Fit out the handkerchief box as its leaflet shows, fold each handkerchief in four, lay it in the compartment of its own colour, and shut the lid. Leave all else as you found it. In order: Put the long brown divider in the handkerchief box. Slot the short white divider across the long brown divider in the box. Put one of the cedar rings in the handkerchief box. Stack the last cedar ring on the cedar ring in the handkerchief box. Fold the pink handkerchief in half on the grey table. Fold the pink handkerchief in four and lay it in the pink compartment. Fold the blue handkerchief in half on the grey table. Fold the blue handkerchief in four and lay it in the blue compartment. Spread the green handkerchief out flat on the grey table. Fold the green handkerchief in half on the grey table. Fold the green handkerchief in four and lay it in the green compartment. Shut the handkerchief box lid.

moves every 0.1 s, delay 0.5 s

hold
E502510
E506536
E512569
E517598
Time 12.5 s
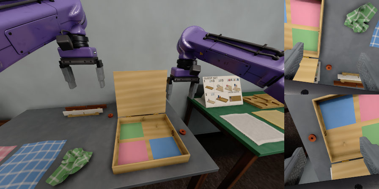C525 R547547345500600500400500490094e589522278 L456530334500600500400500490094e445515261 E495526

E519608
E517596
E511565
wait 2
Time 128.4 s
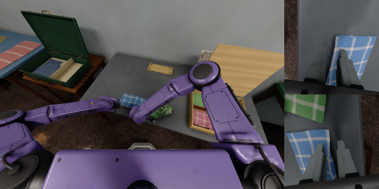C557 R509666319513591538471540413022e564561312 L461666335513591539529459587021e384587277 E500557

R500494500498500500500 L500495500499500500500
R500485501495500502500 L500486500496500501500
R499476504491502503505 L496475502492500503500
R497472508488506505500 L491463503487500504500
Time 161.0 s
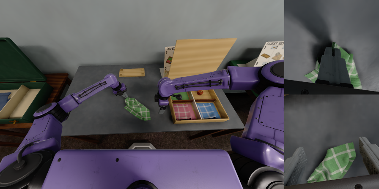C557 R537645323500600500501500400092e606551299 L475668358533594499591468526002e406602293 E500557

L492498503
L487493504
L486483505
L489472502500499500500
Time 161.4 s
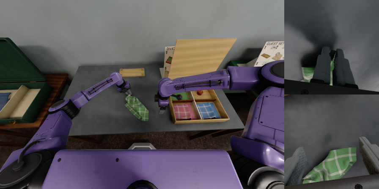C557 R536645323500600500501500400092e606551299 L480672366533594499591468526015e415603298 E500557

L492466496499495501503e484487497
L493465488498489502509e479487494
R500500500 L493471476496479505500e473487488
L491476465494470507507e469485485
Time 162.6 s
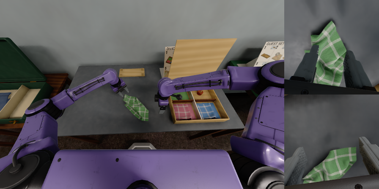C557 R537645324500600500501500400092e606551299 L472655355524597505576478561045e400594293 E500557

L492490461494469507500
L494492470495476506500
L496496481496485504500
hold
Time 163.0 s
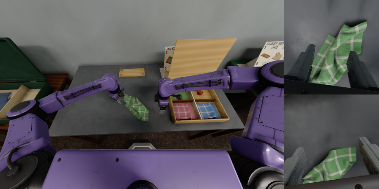C557 R537645324500600500501500400092e606551299 L469650339512599506541490591057e393589289 E500557

hold
hold
hold
R494504496500501500494 L502503504500495500497
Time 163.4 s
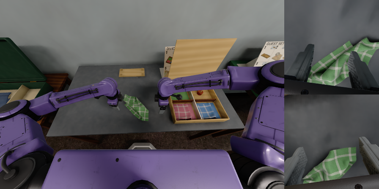C557 R537645324500600500501500400092e606551299 L466647326503600502506498600060e390584287 E500557

R488509492500501500480 L504507508500490500490
R478515486500502500500 L506513514500481500500
R472520483500502500483 L508518519500475500492e514510512
R466523479500502500500 L510523524500468500500
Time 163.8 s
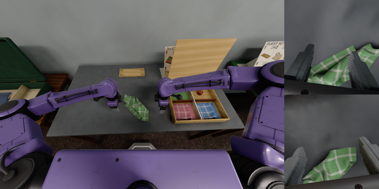C557 R537645324500600500501500400092e606551299 L465646323500600500499500600060e390583287 E500557

R463525477500502500486e463513520 L512526527500464500493
R463526476500502501500e463515518 L512526527500464500500
R464525477500502501491e464516516 L511524525500466500497
R469521481500502501500e469513512 L509519521500472500500
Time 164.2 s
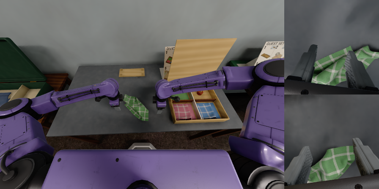C557 R533648321500600500499500400058e603551301 L466649326500600500488500599042e391584288 E500557

R475517484e473511509 L507515516500478500500
R484511490e483508506 L505509510500486500500
Re491505503
hold
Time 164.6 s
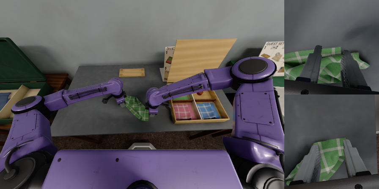C557 R521656314500600500497500400032e593554307 L470656334500600500452500588032e397587293 E500557

hold
hold
hold
R500507500 L499507500
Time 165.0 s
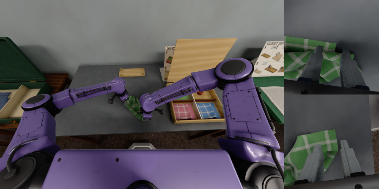C557 R514661310500600500496500400032e583558310 L472661339500600499433501574032e402590296 E500557

R500514500 L500515500
R500524499 L500525500
R500528500e493520503 L501529500e505515498
R500529499e494521503 L500530500
R500526500e496521502 L500527499
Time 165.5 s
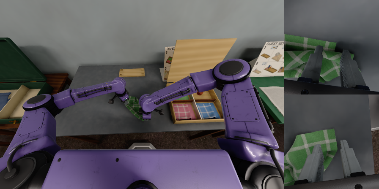C557 R513662310500600500496500400032e583559311 L472661339500600499432501574032e402590297 E500557

R500520500e495515502 L499520500
R500514500e496510501 L500514500e503506499
R500508500e496503501
Re499503500
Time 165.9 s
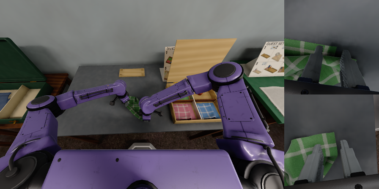C557 R513668310500600500496500400032e581562311 L472668339500600499432501574032e403592297 E500557

hold
hold
hold
hold
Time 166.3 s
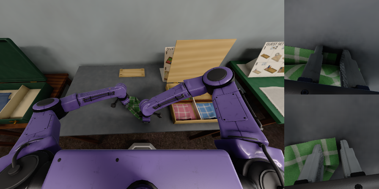C557 R513676310500600500496500400032e579568312 L472676339500600499432501574032e405596296 E500557

R501502500
R501502500500501500491 L499502500500500500491
L499502499
R502501499499500500490 L499502499500500500485
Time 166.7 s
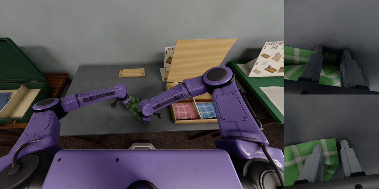C557 R513675310500600500496500400032e579568312 L472675340500600499432501574032e405596296 E500557

R501501499499500500500
R500501499499500500493 L499502501500500501493
R500501500500500500493 L499502500500500501493
R501502500
L499502500
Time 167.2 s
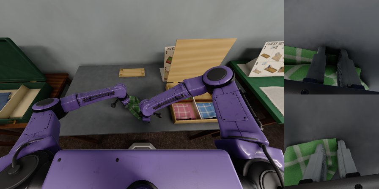C557 R513675310500600501495501400023e579567312 L472675339501600499432501574023e404596296 E500557

R500502500
L500502501
hold
hold
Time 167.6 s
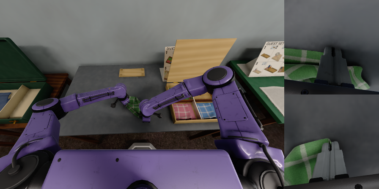C557 R513675310500600500495500400004e579567312 L472675339501600500432501574004e404596296 E500557

hold
R500491502502500500500 L500496501501496499500
R501480504504500500500 L500489501502492498500
R502467509507499500495e508474497 L501479503504487497495
R504458515508499500500e512469494 L502471505505483496500
R508454526508499500500e518469492 L504464510506481496500
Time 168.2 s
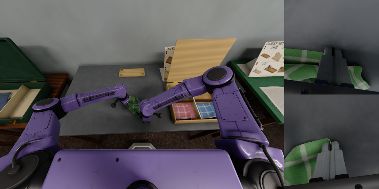C557 R513675310500600501495501400004e579567312 L472675339500600500432500574004e404596296 E500557

R511452538508499500500e521470490 L506460515506480496500
R514452547508499500500e524471488 L507455522507480497500
R515452551508498499500e524474487 L509454527507480497500
R516452552508498499500e521478487 L510453530507480497500
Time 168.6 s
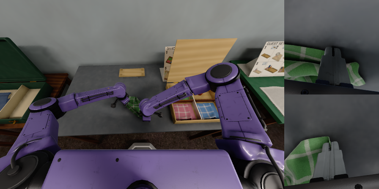C557 R514669311500600505496505400002e580563311 L473671339502600502426500568002e403595295 E500557

R516452552508499499500 L511452531507480497500
R516452553508499500500 L511452532507480497500e511481513
R516454553508499500500 L511452533507480498500e514482514
R516458553507499500500 L511454534508480498500
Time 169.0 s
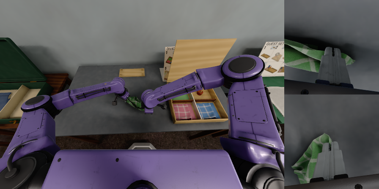C557 R517654322499599514497514401002e586554309 L474659344505599510414499550002e401590296 E500557

R516462552506499500500 L512456535507481498500
R515468551e507498496 L511461535506484498500
R515472549503500500500e504502499 L512464535505488498500
R515476549502500500500e501505502 L511468534504492499500
